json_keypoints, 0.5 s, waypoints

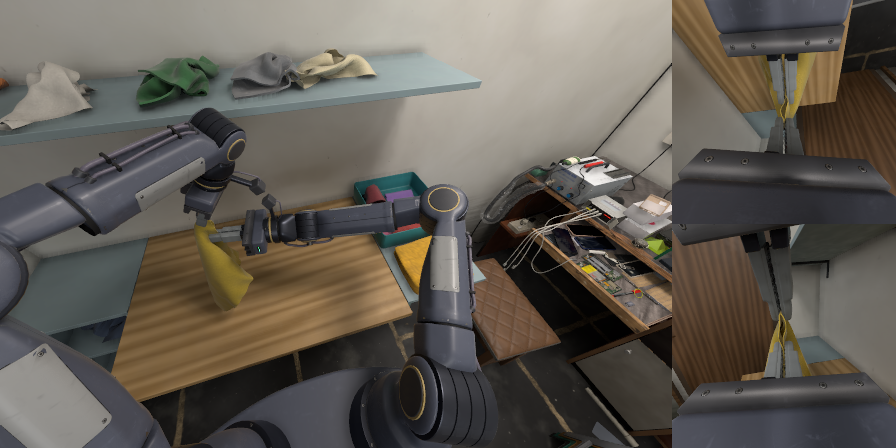R 498 151 1116, 14 99 0, 99 -14 0, 3. L 500 159 1173, 13 45 -89, -96 28 0, 2. Base. Camera 50 -22 1570, 65 -19 -73, -28 -96 0
{"right": {"points": [481.3, 31.9, 1116.4, 486.2, 152.3, 1116.3, 509.3, 149.1, 1116.3]}, "left": {"points": [485.1, 105.3, 1279.1, 489.6, 162.0, 1172.9, 511.1, 155.7, 1172.8]}, "base": [0.0, 0.0, 0.000]}

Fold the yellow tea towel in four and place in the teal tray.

{"right": {"points": [481.4, 31.4, 1112.7, 484.9, 152.1, 1112.5, 510.9, 148.5, 1112.6]}, "left": {"points": [485.2, 105.2, 1279.2, 489.9, 161.9, 1172.9, 511.1, 155.7, 1172.8]}, "base": [0.1, 0.0, 0.000]}
